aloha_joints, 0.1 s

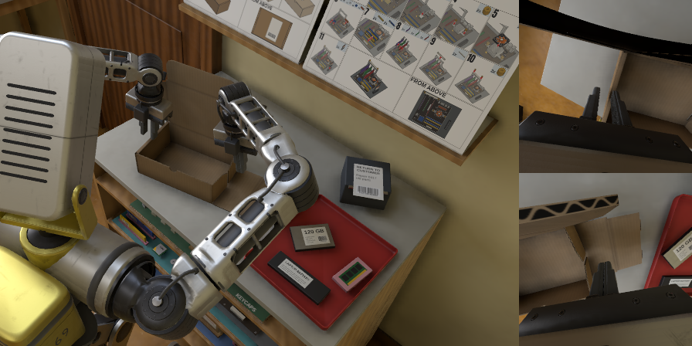R joints 110 19 -106 78 -74 90 -128, 499 -96 99, 1 -12 -99, 8 -99 12, 0. L joints 120 30 -121 89 111 -83 54, 483 184 89, 0 13 -99, 7 -99 -13, 21. Torso joints 296. Base. Camera -213 -483 929, 63 29 -72, 49 -87 7
[2.086, 0.529, -2.110, 1.557, 1.946, -1.444, 0.935, 0.19, 1.922, 0.324, -1.857, 1.365, -1.283, 1.576, -2.242, 0.00, 0.296, 0.000, 0.000, 0.000]

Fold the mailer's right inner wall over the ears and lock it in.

[2.066, 0.524, -2.122, 1.554, 1.933, -1.427, 0.939, 0.20, 1.926, 0.465, -1.889, 1.439, -1.286, 1.524, -2.311, 0.00, 0.296, 0.000, 0.000, 0.000]
